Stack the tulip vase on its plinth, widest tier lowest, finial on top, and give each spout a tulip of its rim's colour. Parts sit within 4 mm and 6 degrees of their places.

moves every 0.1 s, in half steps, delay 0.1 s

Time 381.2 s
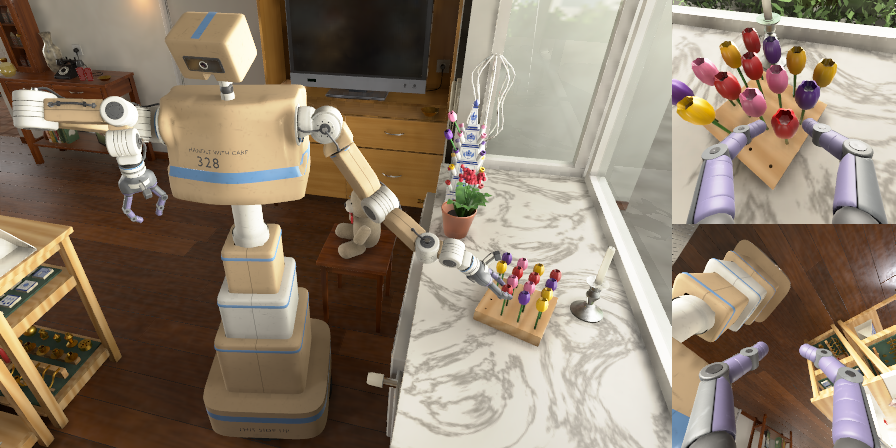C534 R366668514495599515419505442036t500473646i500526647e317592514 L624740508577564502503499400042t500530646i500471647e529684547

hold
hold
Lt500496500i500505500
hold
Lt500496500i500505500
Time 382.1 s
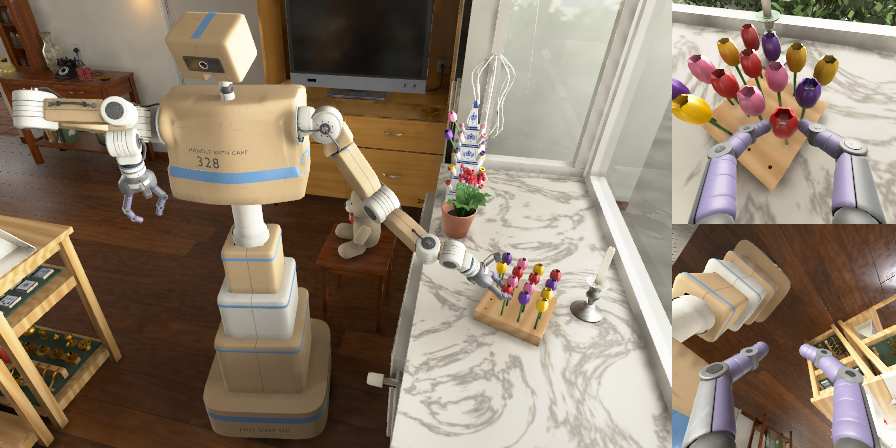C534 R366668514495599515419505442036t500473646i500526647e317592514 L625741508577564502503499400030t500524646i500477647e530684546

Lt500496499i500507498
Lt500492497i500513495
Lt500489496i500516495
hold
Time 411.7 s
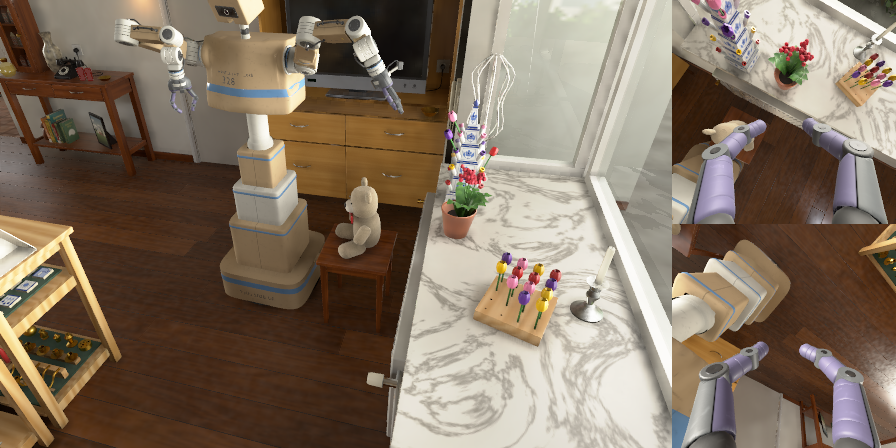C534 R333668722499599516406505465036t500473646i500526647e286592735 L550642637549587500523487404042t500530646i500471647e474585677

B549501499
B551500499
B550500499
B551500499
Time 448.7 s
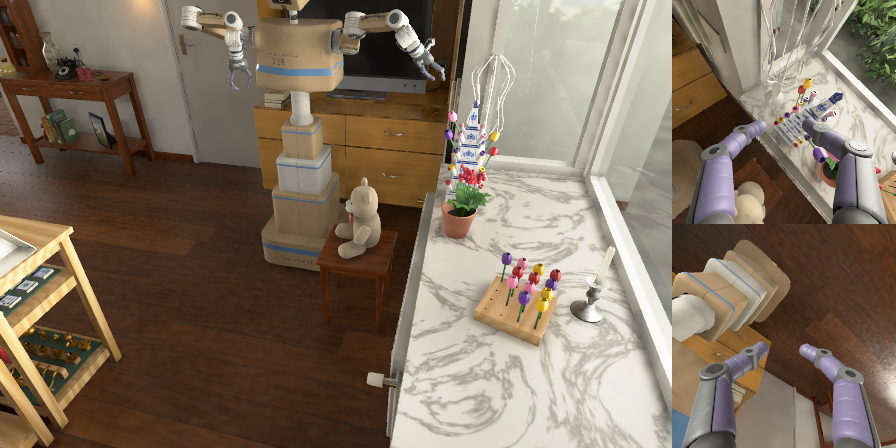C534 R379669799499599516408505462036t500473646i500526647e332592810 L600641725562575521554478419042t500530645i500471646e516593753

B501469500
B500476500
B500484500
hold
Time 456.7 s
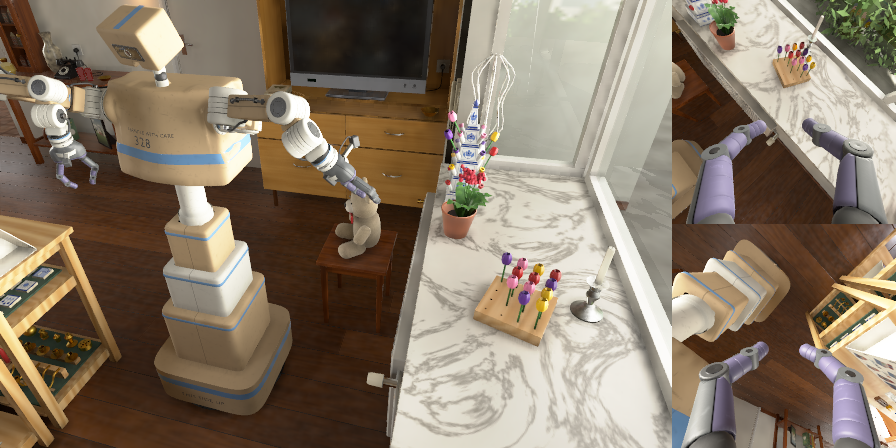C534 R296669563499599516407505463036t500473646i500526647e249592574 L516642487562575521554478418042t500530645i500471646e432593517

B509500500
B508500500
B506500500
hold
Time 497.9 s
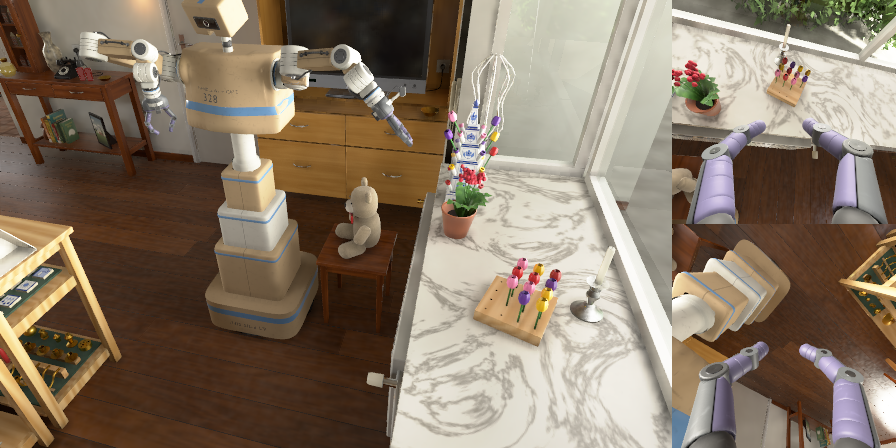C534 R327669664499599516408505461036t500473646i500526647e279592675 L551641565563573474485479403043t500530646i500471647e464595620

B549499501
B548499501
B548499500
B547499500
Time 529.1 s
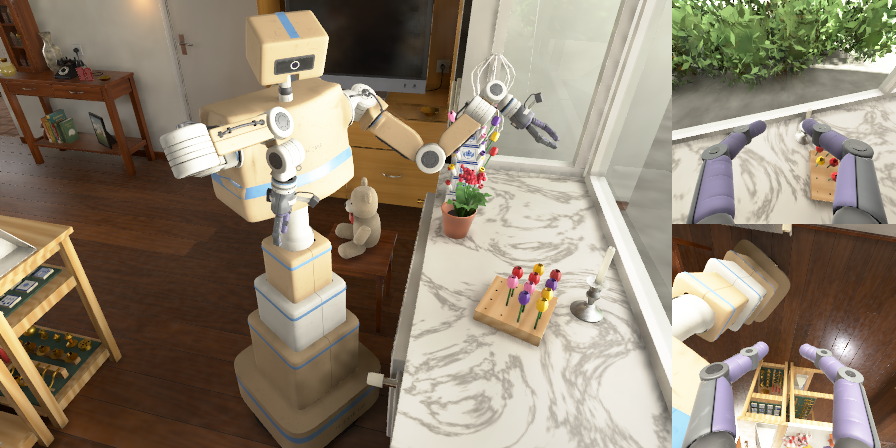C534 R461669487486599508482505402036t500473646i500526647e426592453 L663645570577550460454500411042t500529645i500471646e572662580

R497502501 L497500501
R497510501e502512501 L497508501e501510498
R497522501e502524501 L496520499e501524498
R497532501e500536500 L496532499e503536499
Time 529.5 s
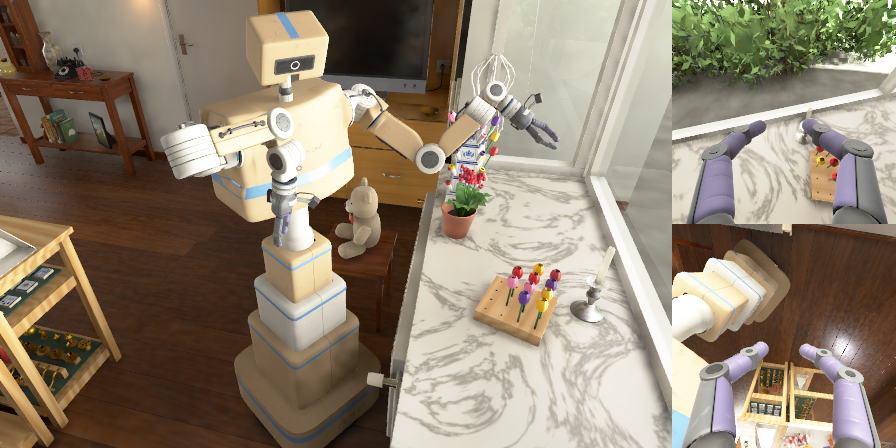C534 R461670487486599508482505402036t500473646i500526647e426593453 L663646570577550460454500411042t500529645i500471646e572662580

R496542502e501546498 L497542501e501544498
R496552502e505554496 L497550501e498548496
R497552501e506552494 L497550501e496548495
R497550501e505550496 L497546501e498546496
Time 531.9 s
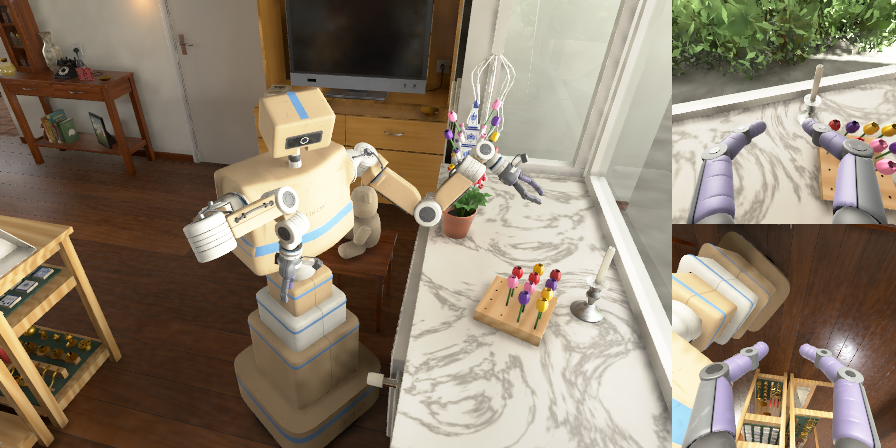C534 R461718487486599508482505402036t500473646i500526647e427642451 L663694570577550460454500411042t500529645i500471646e574712580

L502514487500508500500
L505530470498516499500
L504542454498526499500
L497548450499530497500
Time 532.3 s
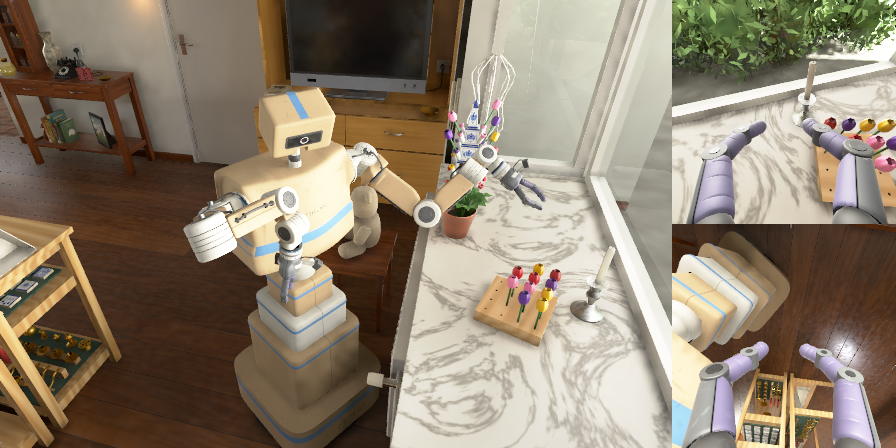C534 R461718487486599508482505402036t500473646i500526647e427642451 L664699566573550454447499415042t500529645i500471646e573711575

L489552447499534497500
L481548449498534499500
L473546451498536499500
L466544454498536499500
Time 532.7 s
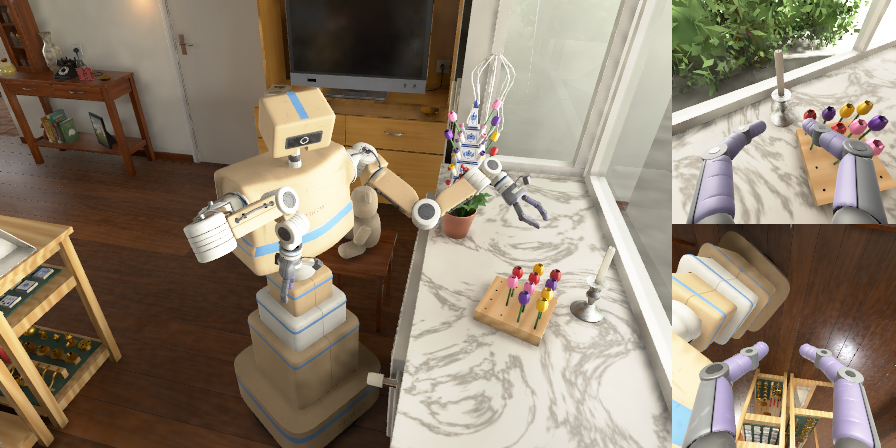C534 R461718487486599508482505402036t500473646i500526647e427642451 L661710554560548436428499431042t500529645i500471646e569706566

L460540455498538499500
L456538457498536499500
L451536461499536497500
L449536461501536498500
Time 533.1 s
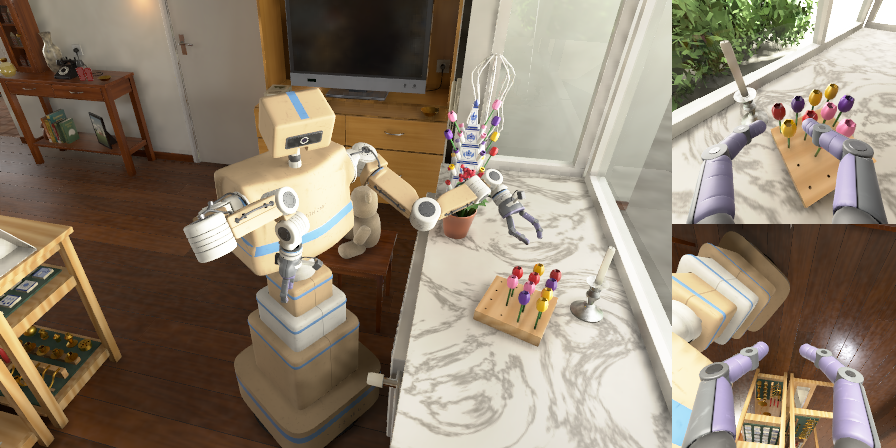C534 R461718487486599508482505402036t500473646i500526647e427642451 L653719544542546422412500453042t500529645i500471646e568704563

L450532467500532500500
L457528471500526500500
L463524476500522500500
L475518484500514500500
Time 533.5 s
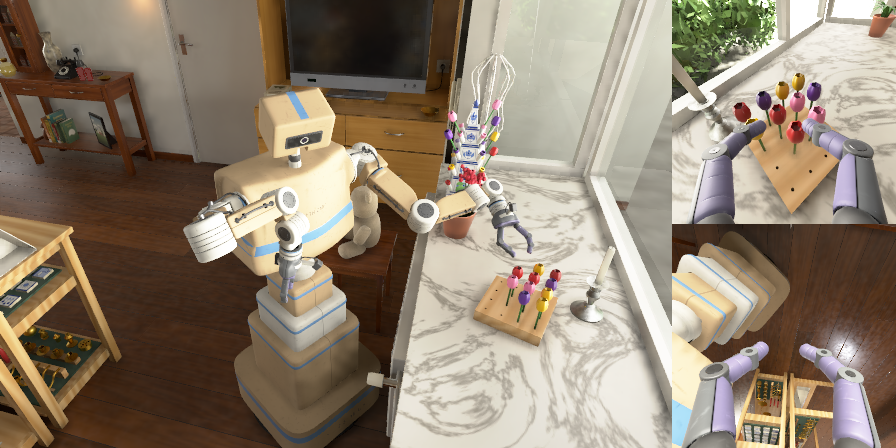C534 R461718487486599508482505402036t500473646i500526647e427642451 L643727537525546415404501473042t500529645i500471646e566705561

L484512492500508500500
hold
L497498501
hold
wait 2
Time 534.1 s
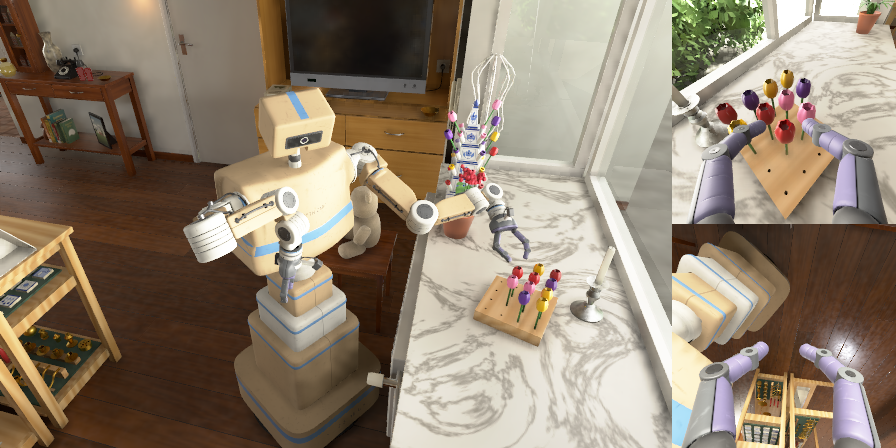C534 R461718487486599508482505402036t500473646i500526647e427642451 L640729535520546414402501478042t500529645i500471646e565706561

hold
L499516494
L502536487499502502500
L501542484
L502536487500500500500
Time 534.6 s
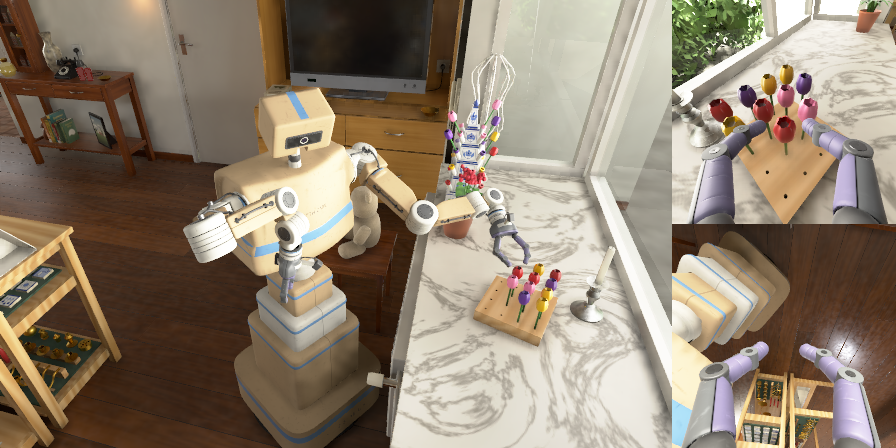C534 R461718487486599508482505402036t500473646i500526647e427642451 L641734533519546413402500479042t500529645i500471646e565706561

L499530490
L499526490
L499514494
hold
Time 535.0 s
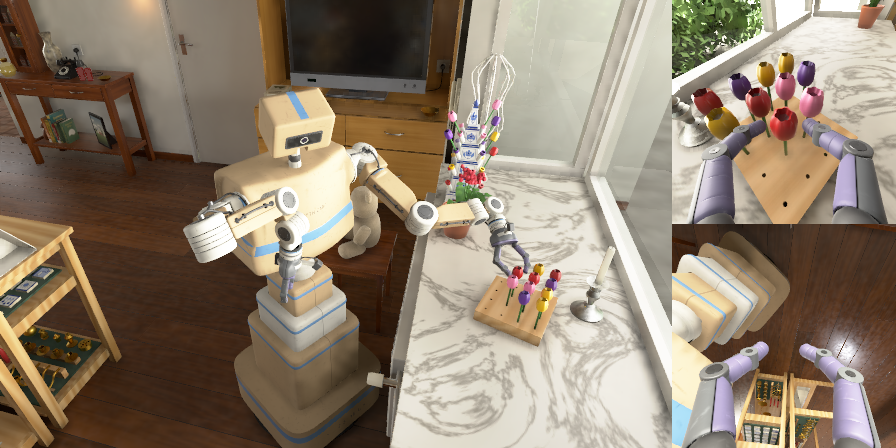C534 R461718487486599508482505402036t500473646i500526647e427642451 L641741531519546413402500479042t500529645i500471646e565708562

hold
Lt500496500i500505500
hold
hold
Lt500496500i500505500
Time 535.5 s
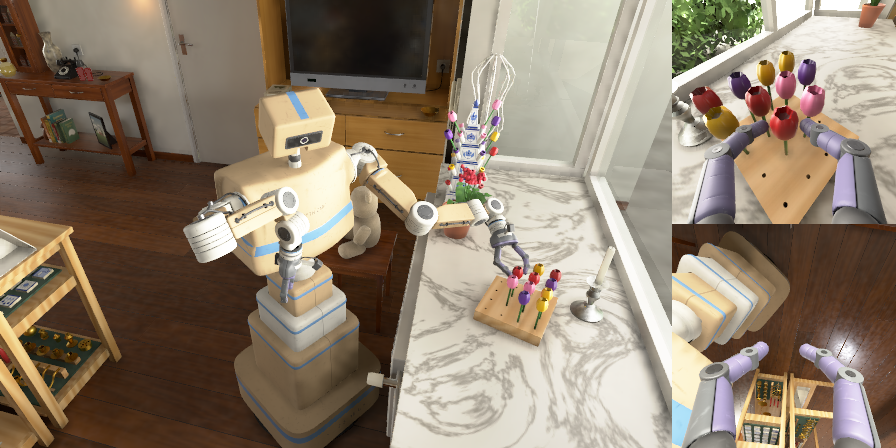C534 R461718487486599508482505402036t500473646i500526647e427642451 L641741531519546413402500479035t500526645i500475646e565708562

Li500504500
Lt500496500i500504500
Lt500499500i500501500
Lt500497499i500506498
Lt500494498i500512496
Lt500490497i500516494
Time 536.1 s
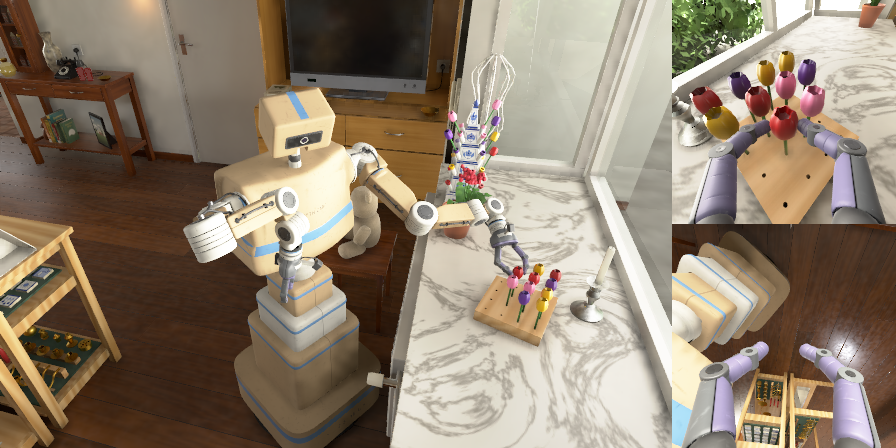C534 R461718487486599508482505402036t500473646i500526647e427642451 L641741531519546413402500479029t500523646i500478647e565708562

hold
Lt500489497i500514496
hold
hold
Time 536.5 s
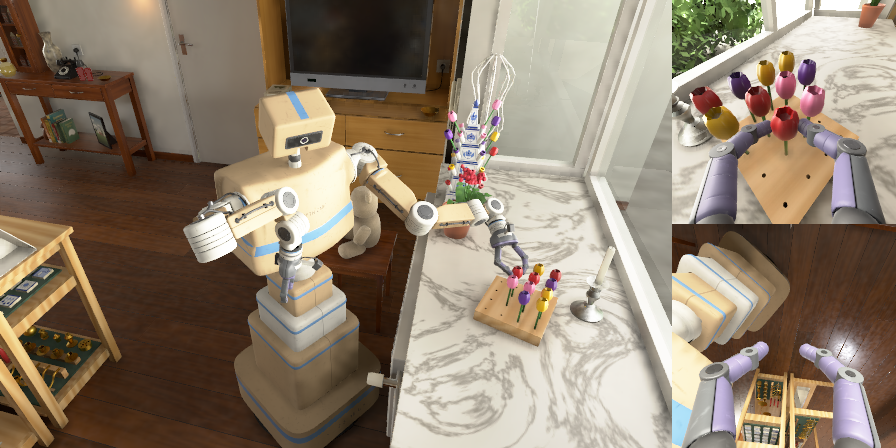C534 R461718487486599508482505402036t500473646i500526647e427642451 L641741531519546413402500479026t500523645i500480645e565708562

L497474501
L497452501
L497444501
L499448504500498500500
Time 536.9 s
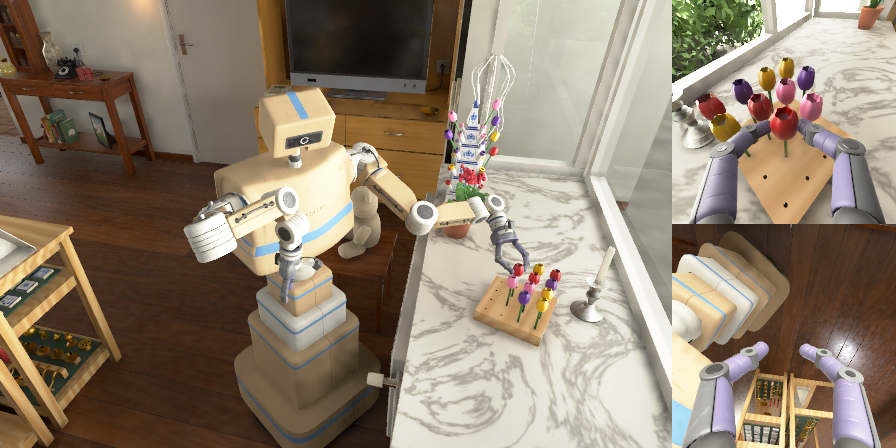C534 R461718487486599508482505402036t500473646i500526647e427642451 L641737531519546413402500478026t500522646i500480646e565707561

L506454516501494503500
L512456529502488504500
L520452549501480506500
L526446565503472507500
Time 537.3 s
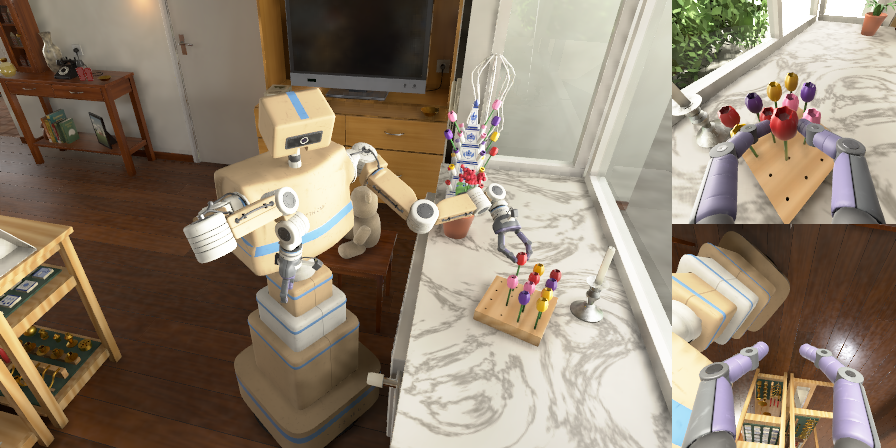C534 R461718487486599508482505402036t500473646i500526647e427642451 L643727534523547415403499474025t500522646i500480646e566705561

L533442577502468508500
L535440585502464508500
L533438591499462509500
L529438591499462509500
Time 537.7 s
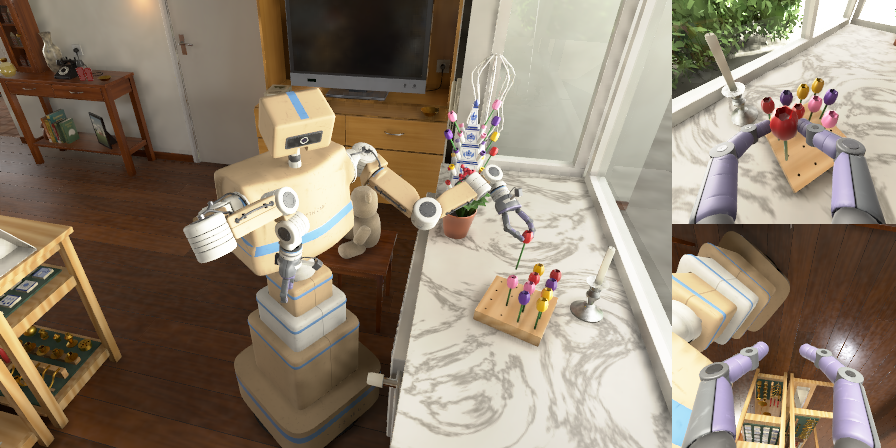C534 R461718487486599508482505402036t500473646i500526647e427642451 L650716549538551423412494453025t500522646i500480646e570705566

L527438590498464506500
L526436591497462505500
L523436592497462505500
L517438590496462502500
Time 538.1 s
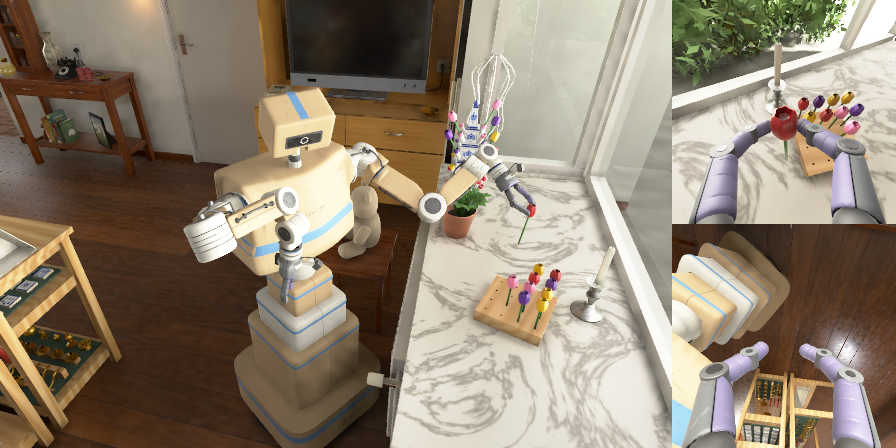C534 R461718487486599508482505402036t500473646i500526647e427642451 L657703569555552435429489430025t500522646i500480646e576705575

L512436591496464499500
L508434589494464498500
L504432591495464497500
L498434590494466494500
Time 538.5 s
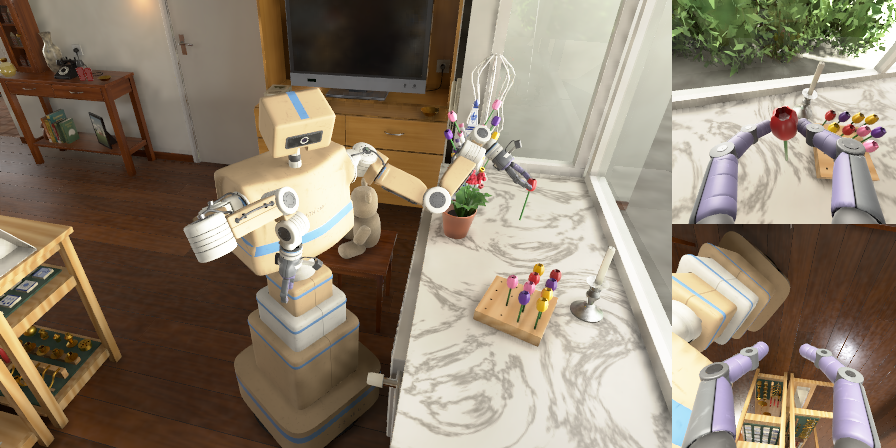C534 R461718487486599508482505402036t500473646i500526647e427642451 L661690589570551451450485414025t500522646i500480646e581704586

L492432588496468492500
L487428589495468489500
L482428589496468488500
L477432586497470486500
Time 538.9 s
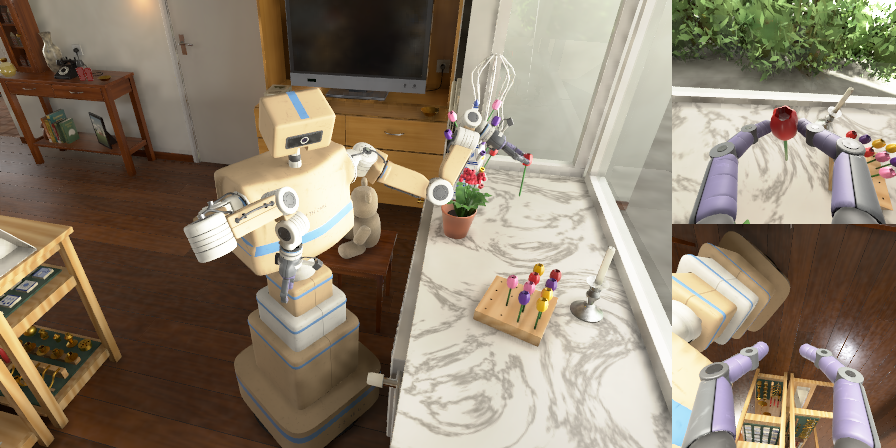C534 R461718487486599508482505402036t500473646i500526647e427642451 L661676609583546468472484405025t500522646i500480646e585701597

L471432584498470484500
L467432583499472483500
L461434585502472482500
L458434585502472482500
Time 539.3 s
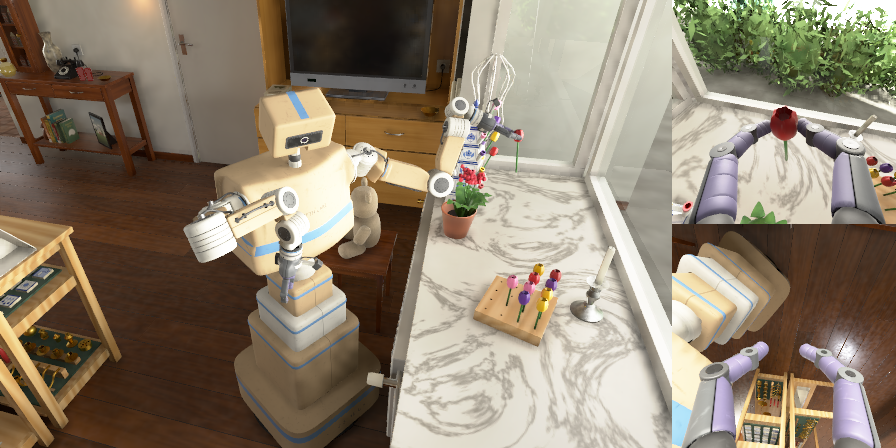C534 R461718487486599508482505402036t500473646i500526647e427643451 L656663627592536486491485402025t500522646i500480646e587699608

L454438580502474482500
L451440582505474482500
L447444585508472481500
L444448585508472484500
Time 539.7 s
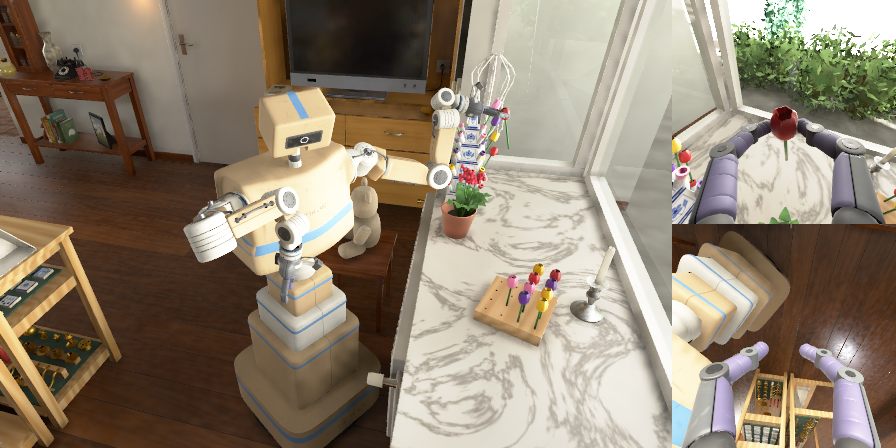C534 R461718487486599508482505402036t500473646i500526647e427643451 L647650645597524505509487401025t500522646i500480646e586697619

L441452586510472485500
L440458585509474487500
L437466588509472489500
L436474590508472491500
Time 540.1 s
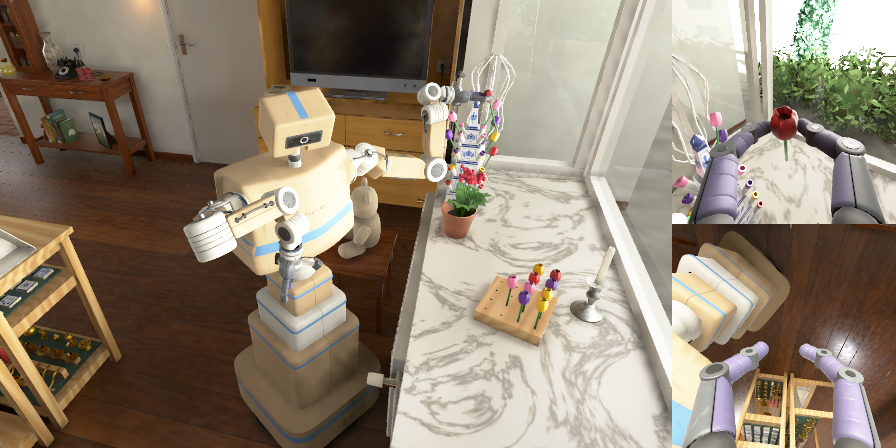C534 R461718487486599508482505402036t500473646i500526647e427643451 L635640664596512526527491404025t500522646i500480646e584695630

L435486591508472496500
L435498591506472499500
L438514591501472503500
L443528590498472506500
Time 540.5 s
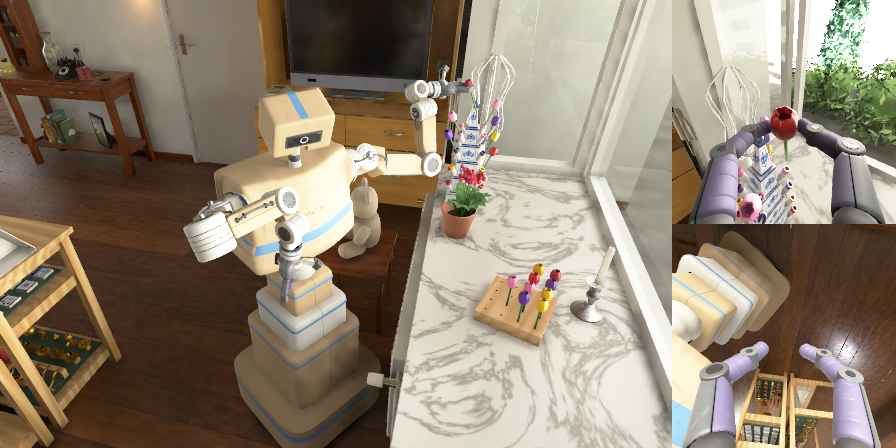C534 R461718487486599508482505402036t500473646i500526647e427643451 L622637683589507545545495411025t500522646i500480646e580696639

L447538587495474508500
L451548585492478509500
L458560582488480511500
L464568577485480512500
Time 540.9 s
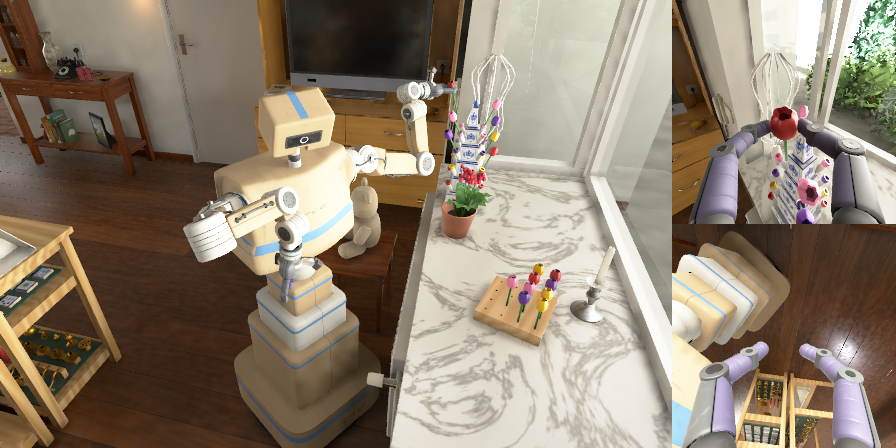C534 R461718487486599508482505402036t500473646i500526647e427643451 L611646703579513559560495421025t500522646i500480646e575700645

L469574576481482511500
L474578572480486508500
L483584570477490506500
L490586566475492505500
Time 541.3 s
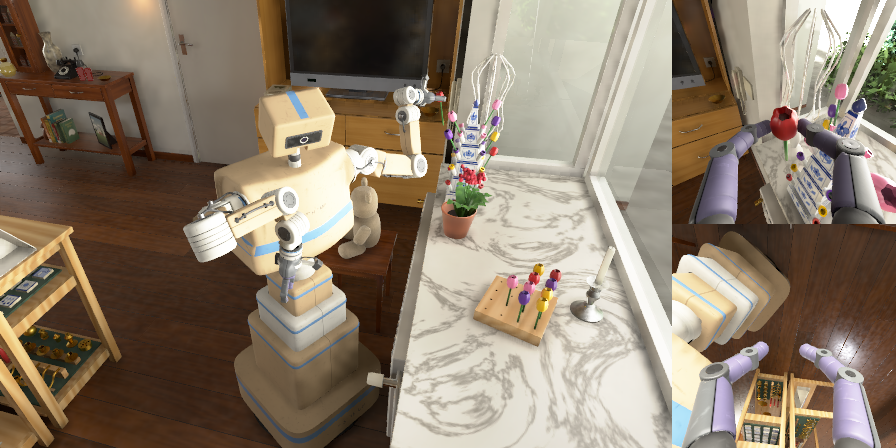C534 R461718487486599508482505402036t500473646i500526647e427643451 L604662719570527566570490429025t500522646i500480646e569705649

L500590562474496502500
L508592560473498501500
L520590554472502499500
L526592551472506496500
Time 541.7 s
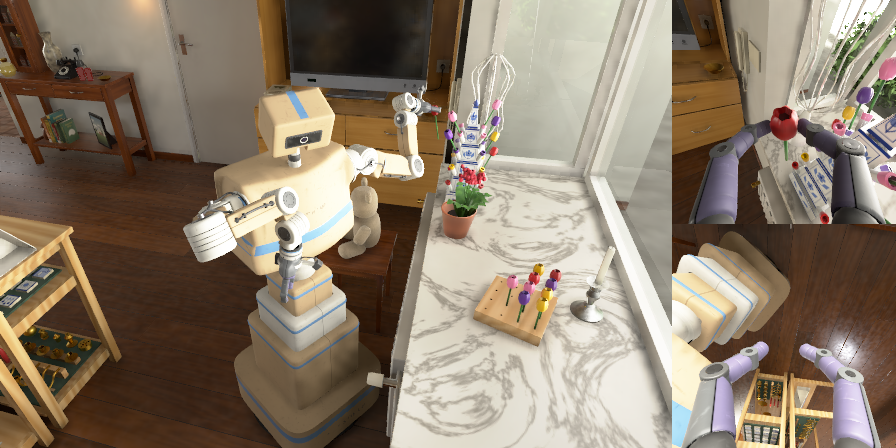C534 R461718487486599508482505402036t500473646i500526647e427643451 L605682733568541561572479434025t500522646i500480646e567707650

L535592545471510493500
L542588537472510491500
L542574523478510493500
L537564513483508493500
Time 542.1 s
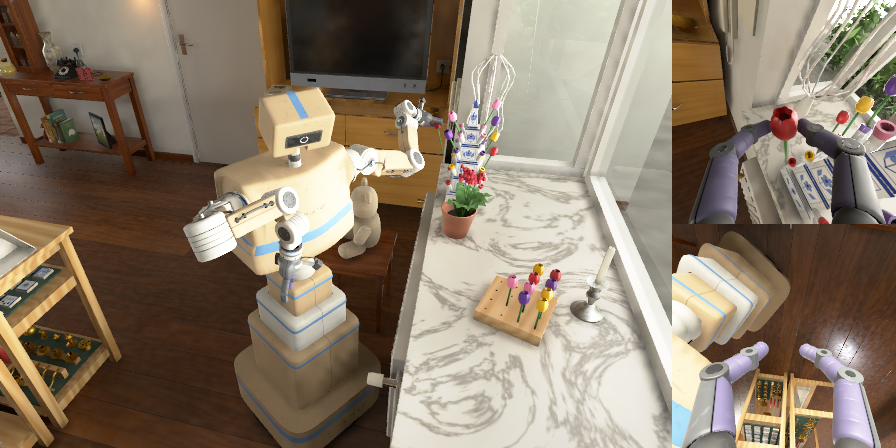C534 R461718487486599508482505402036t500473646i500526647e427643451 L612702742573549547567462436025t500522646i500480646e568702653

L527546503489506495500
L515530495
L506514494498502499500
L501506498
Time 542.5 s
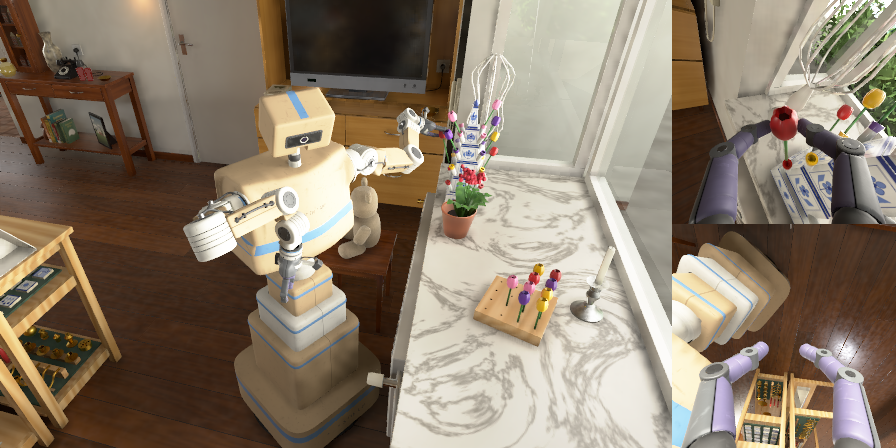C534 R461718487486599508482505402036t500473646i500526647e427643450 L619713743577550539562454436025t500522646i500480646e567700655

hold
hold
L498496499
hold
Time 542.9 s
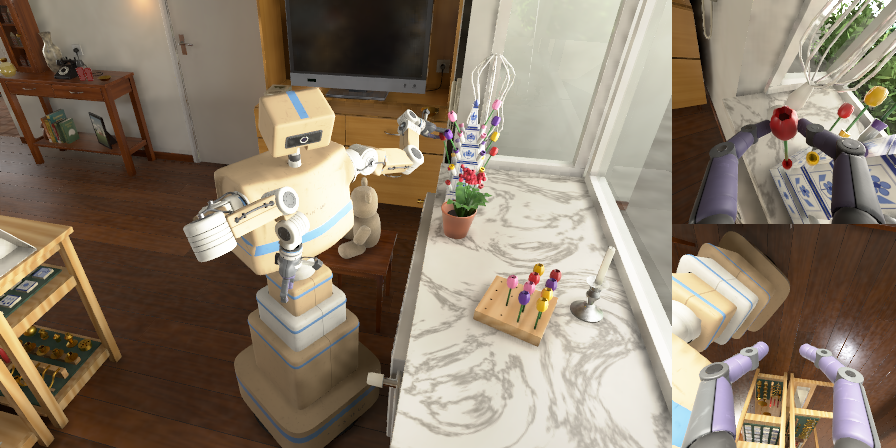C534 R461718487486599508482505402036t500473646i500526647e427643451 L619714743577550539562454436025t500522646i500480646e567700655

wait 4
L497496498
hold
hold
hold
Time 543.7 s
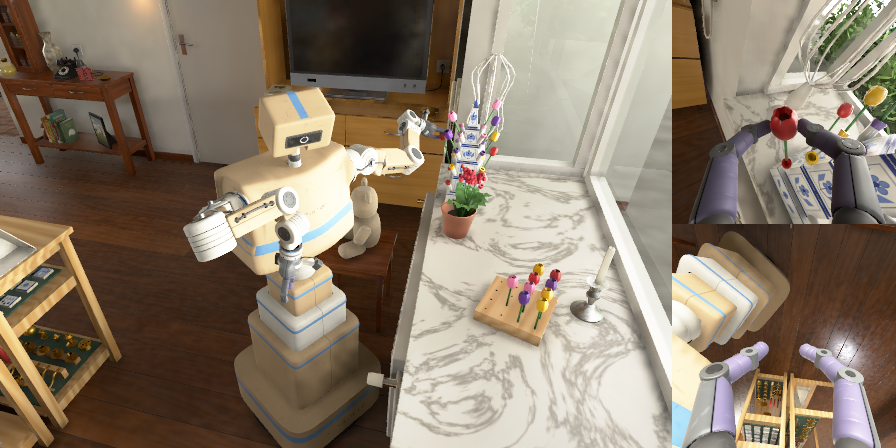C534 R461718487486599508482505402036t500473646i500526647e427643451 L619714742577551539562454436025t500522646i500480646e567700654

L499508494
L500520488499500502500
L503524485
L503522488
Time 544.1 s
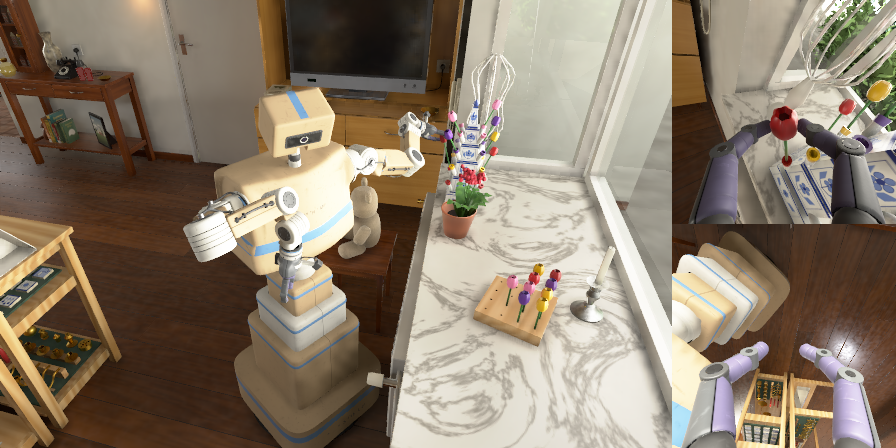C534 R461718487486599508482505402036t500473646i500526647e427643451 L620718741577551539562454437025t500522646i500480646e568702653

L503524488
L506524487
L506522487
L502518489
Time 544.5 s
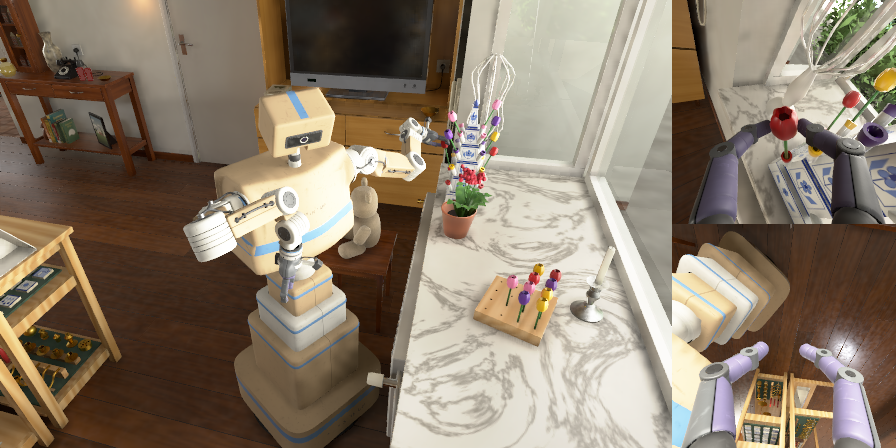C534 R461718487486599508482505402036t500473646i500526647e427643451 L621723738577551538562454437025t500522646i500480646e569705650

L500512493
hold
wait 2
Lt500495498i500507498
Lt500499500i500501500
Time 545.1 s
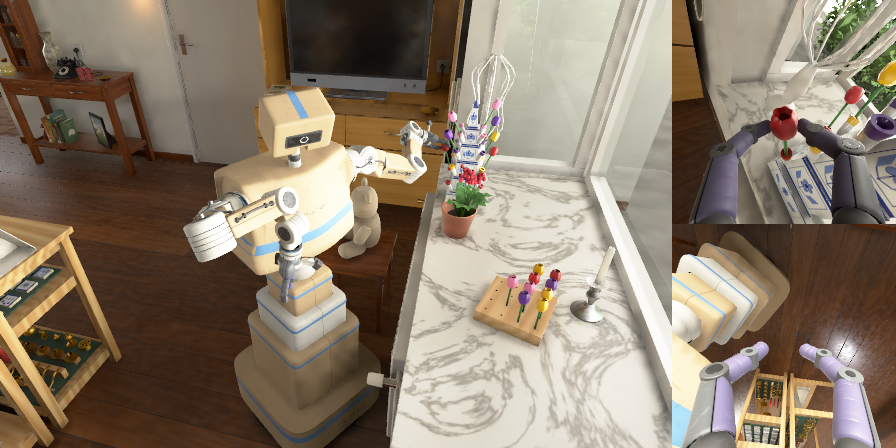C534 R461718487486599508482505402036t500473646i500526647e427643451 L622726737577551538562454437025t500522646i500480646e569707648

Lt500502500i500498500
Lt500504500i500496500
Lt500507500i500493500
Lt500507500i500493500
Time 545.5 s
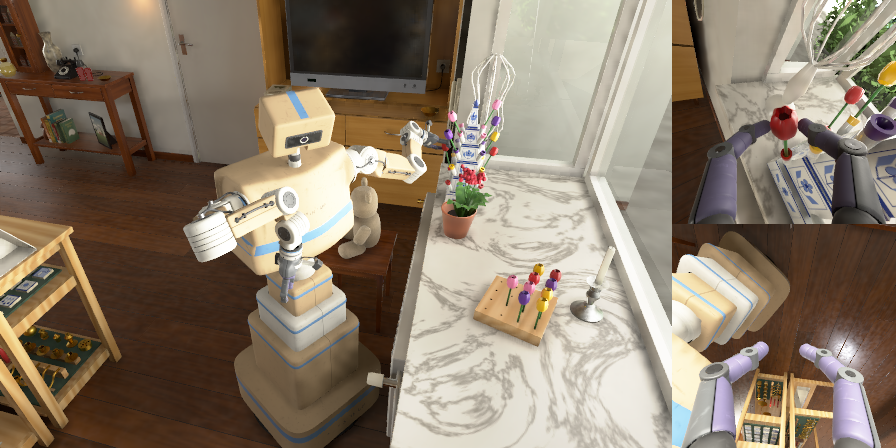C534 R461718487486599508482505402036t500473646i500526647e427643451 L622726737577551538562454437031t500525646i500477646e569706648

Lt500503500i500495500
Li500498500
hold
hold
L484478499
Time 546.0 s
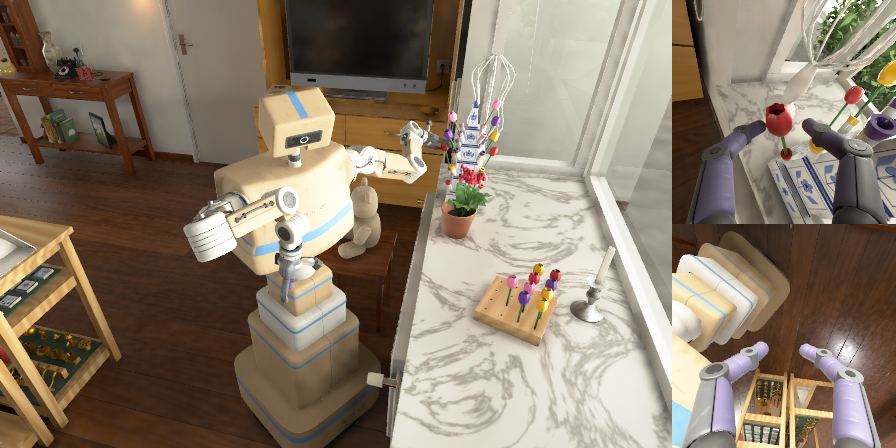C534 R461718487486599508482505402036t500473646i500526647e427643451 L622726737577551538562454437042t500529646i500471647e569706648

L471460500
L463446502
L461440501500498500500
L462422496502494504500
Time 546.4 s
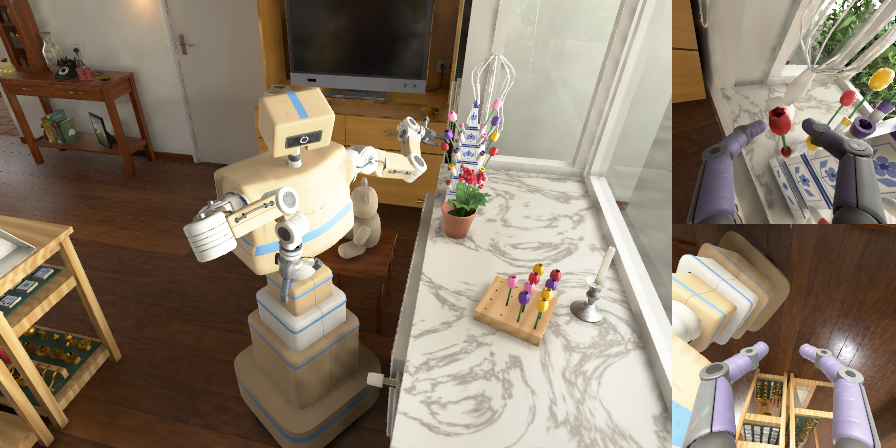C534 R461718487486599508482505402036t500473646i500526647e427643451 L617719737577551539562454437041t500529646i500471647e569705649

L466406490507492507500
L470392483510488511500
L479390477511484512500
L488390471513484513500
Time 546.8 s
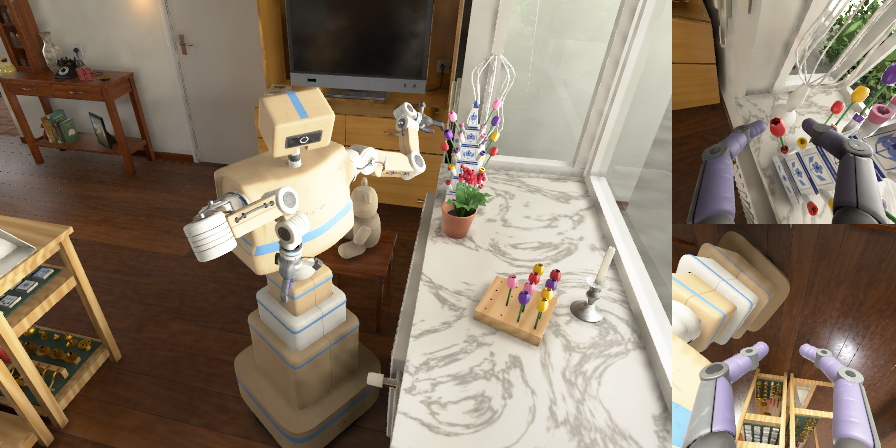C534 R461718487486599508482505402036t500473646i500526647e427643451 L610701735571553546569460439041t500529646i500471647e568705651

L494390465516486513500
L498390460517486511500
L501394455518488509500e482470531
L504398447520494506500
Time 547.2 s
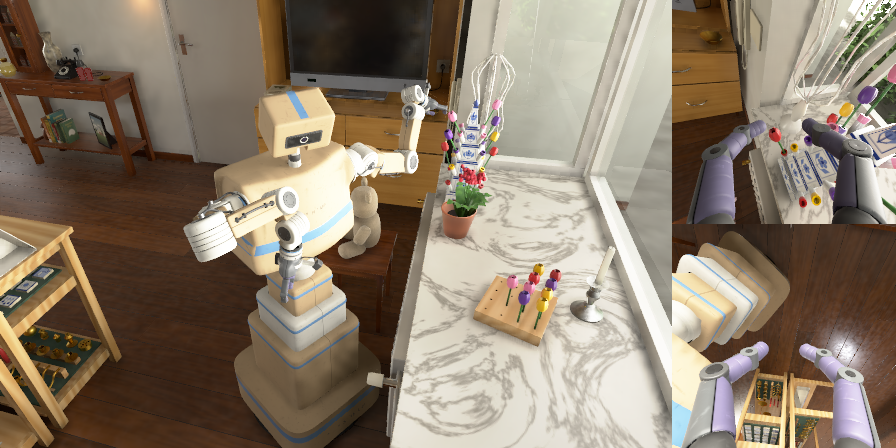C534 R461718487486599508482505402036t500473646i500526647e427643451 L609678728560554559579474444041t500529646i500471647e562702658

L503404440522498503500
L505414431526504498500
L506424422527512492500
L511438414528518487500
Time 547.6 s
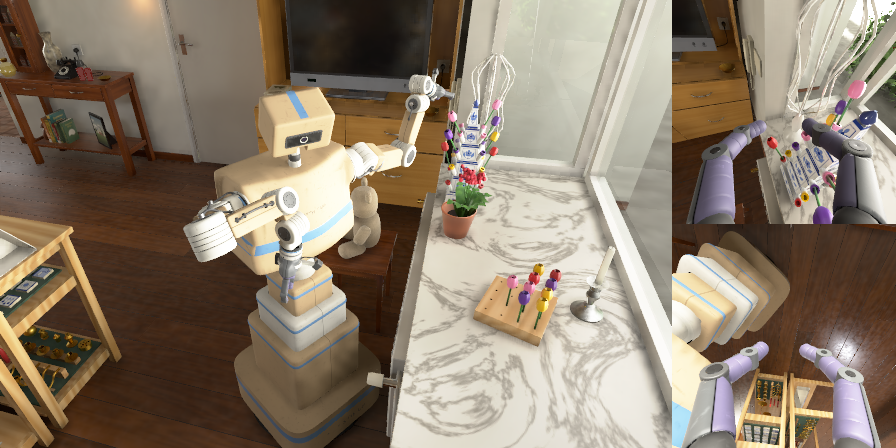C534 R461718487486599508482505402036t500473646i500526647e427643451 L610658716557544569581485443041t500529646i500471647e561696662

L517450408524524485500
L525468407520528484500
L534482405516532487500
L542496403510536488500
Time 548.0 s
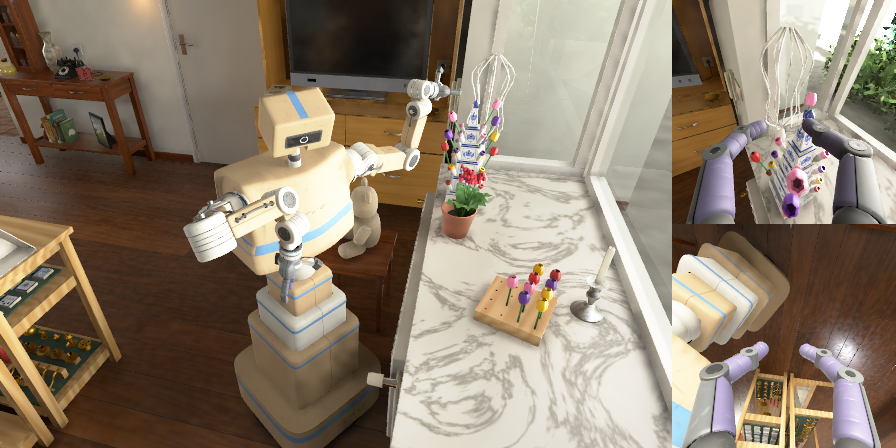C534 R461718487486599507482505402036t500473646i500526647e427643451 L615648696571526566569490429041t500529646i500471647e564699658

L545506405505536492500
L550514409502536497500e526514460
L557520410499536502500
L556524415498534506500
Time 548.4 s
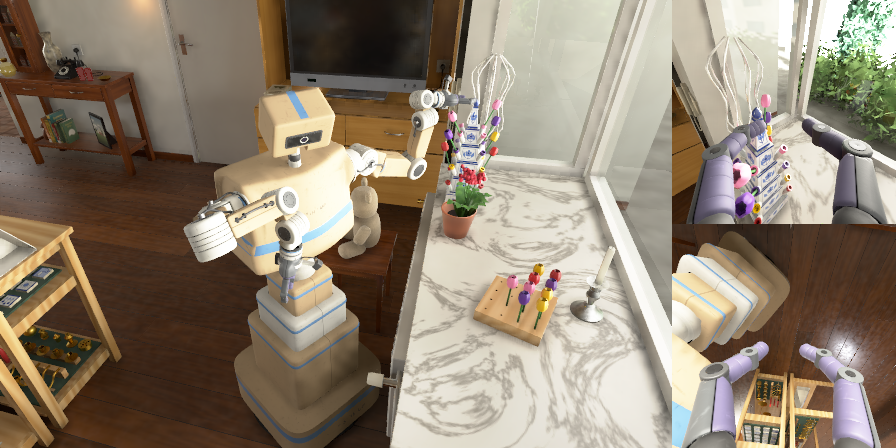C534 R461718487486599507482505402036t500473646i500526647e427643451 L626649675587518547549491413041t500529646i500471647e570703649

L558528416497534508500
L558532419497534508500
L558536419498534511500
L557538418498534513500
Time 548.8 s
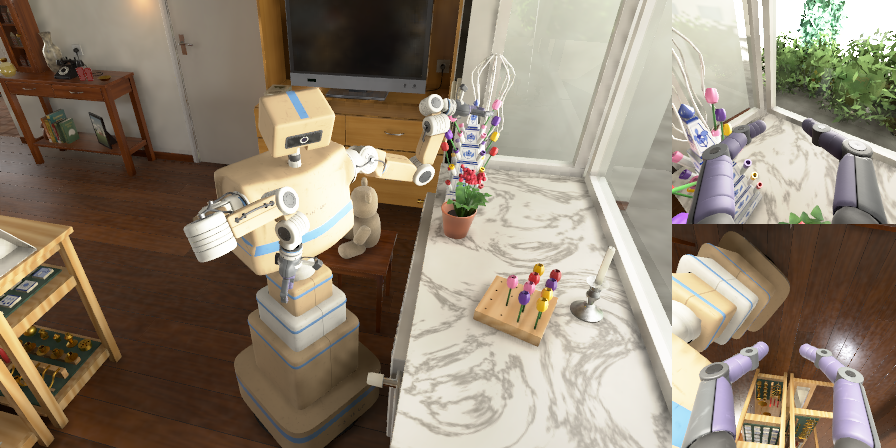C534 R461718487486599507482505402036t500473646i500526647e427643451 L639656657594523524527491404041t500529646i500471647e576705638

L554538418498534513500
L551538419500534512500
L550542416501534513500
L547544418503534514500
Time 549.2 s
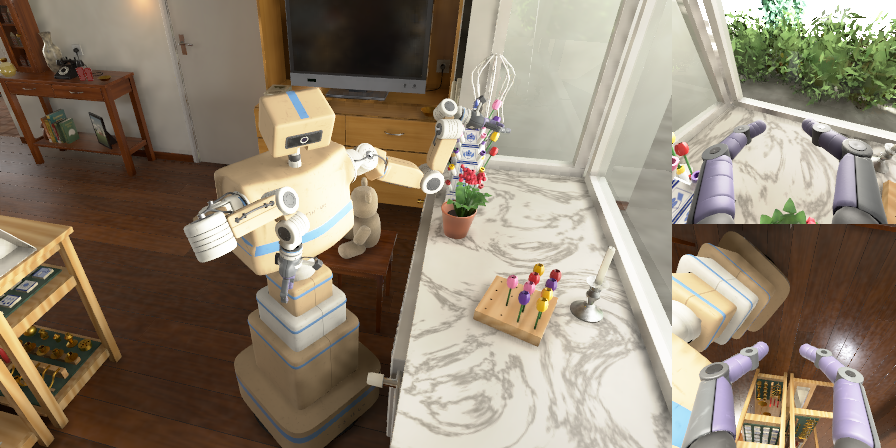C534 R461718487486599507482505402036t500473646i500526647e427642451 L652665639595532500503492400041t500529646i500471647e583705622

L546546415503536514500
L540544414502536511500
L537546412505536511500
L529548412506536509500
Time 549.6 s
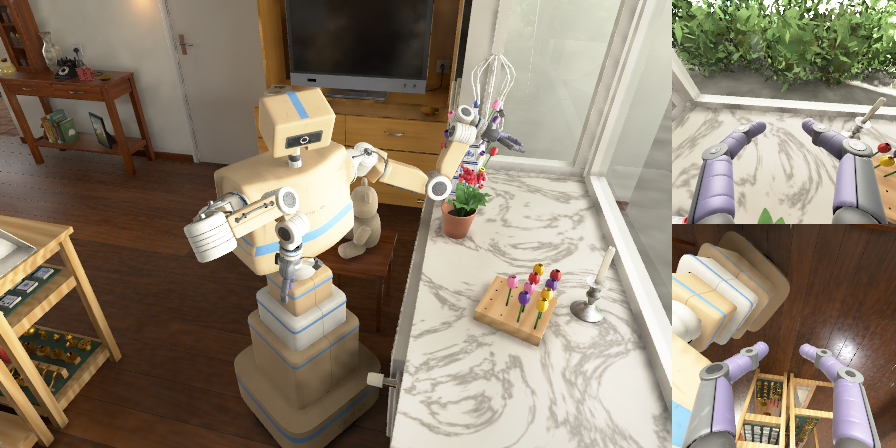C534 R461718487486599507482505402036t500473646i500526647e427642451 L662675620588541477478493403041t500529646i500471647e585702606

L526550409504536508500
L518550411506536506500
L511552407506538506500
L504552407505538503500
